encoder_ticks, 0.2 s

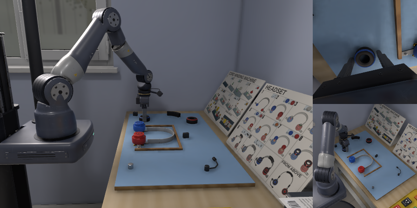R joints -44 48 86 0 46 44, 399 330 33, 0 0 -100, 0 -100 0, 71. Torso joints 494. Base. Camera 396 -834 409, 6 97 -25, 100 -6 1
1545,2600,3022,2048,2572,2553,71,494,0,0,2048

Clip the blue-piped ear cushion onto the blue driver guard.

1545,2600,3021,2047,2574,2553,51,494,0,0,2048
